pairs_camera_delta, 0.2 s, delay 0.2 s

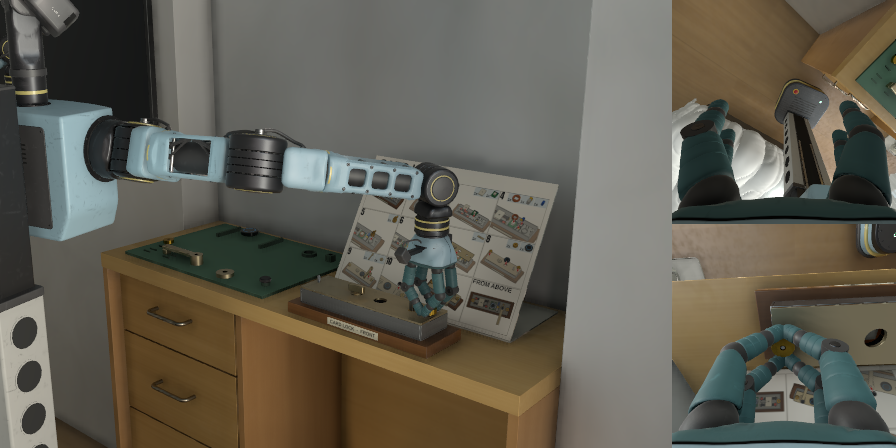R 164 145 1472, 0 96 27, -73 -19 65, 0, tips 19 -5 130, 19 4 130, -19 5 131, -19 -4 130. L -719 -182 1935, 0 96 28, 100 3 -8, 112, tips 19 66 131, 19 -66 131, -19 -66 131, -19 66 131. Base. Camera 613, 0 -96 -27

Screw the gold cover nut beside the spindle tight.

R: position x=+0 y=+0 z=+1 rotation rx=+0.0 ry=+62.7 rz=+17.8 thumb thumb_x=+0 thumb_y=+25 thumb_z=-16 index index_x=+0 index_y=-35 index_z=-28 middle middle_x=+0 middle_y=-37 middle_z=-30 ring ring_x=+0 ring_y=+36 ring_z=-29 | L: position x=+0 y=+0 z=+0 rotation rx=+0.0 ry=+0.0 rz=-0.1 | base forward=+0 left=+0 turn_left=+0.0
